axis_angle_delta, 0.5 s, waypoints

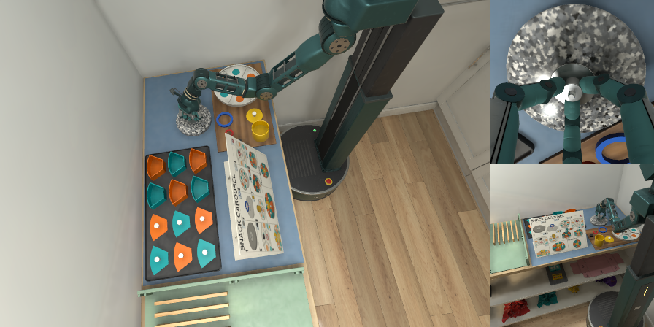R 650 -39 38, 11 0 -99, -95 -30 -10, 17, tips 0 -18 151, 15 9 152, -13 7 151. Base. Camera 434 668 1117, 1 -37 -93, -99 14 -6

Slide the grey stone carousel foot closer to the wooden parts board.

position: -0.9 2.4 0.0; rotation: 0.16 0.17 0.97 3.1; gripper: 0.2; thumb: 0.0 2.6 -1.5; index: -3.1 -2.0 -2.4; middle: 2.9 -1.7 -2.2
base: 0.0 0.0 0.0
